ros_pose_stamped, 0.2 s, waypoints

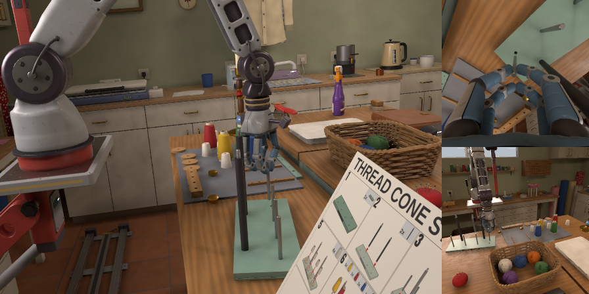R 698 21 120, 1 0 -100, -76 -65 0, 3, tips 18 -11 146, 18 9 146, -18 6 146, -18 -6 146. Base. Camera 487 -947 458, 11 96 -27, 99 -14 -8
pose: {position: {x: 0.6982, y: 0.0214, z: 0.1199}, orientation: {x: -0.909, y: 0.418, z: -0.003, w: 0.001}}
gripper: {position: 0.0033}
thumb: {thumb_x: 0.0182, thumb_y: -0.0106, thumb_z: 0.1463}
index: {index_x: 0.0184, index_y: 0.0087, index_z: 0.1464}
middle: {middle_x: -0.0184, middle_y: 0.0061, middle_z: 0.1455}
ring: {ring_x: -0.0184, ring_y: -0.0057, ring_z: 0.1455}
base: {forward: 0.0000, left: 0.0000, turn_left: 0.000}

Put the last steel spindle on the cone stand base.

pose: {position: {x: 0.7008, y: 0.0172, z: 0.1149}, orientation: {x: -0.909, y: 0.418, z: -0.003, w: 0.001}}
gripper: {position: 0.0000}
thumb: {thumb_x: 0.0182, thumb_y: -0.0040, thumb_z: 0.1437}
index: {index_x: 0.0184, index_y: -0.0011, index_z: 0.1420}
middle: {middle_x: -0.0184, middle_y: -0.0021, middle_z: 0.1419}
ring: {ring_x: -0.0184, ring_y: 0.0026, ring_z: 0.1421}
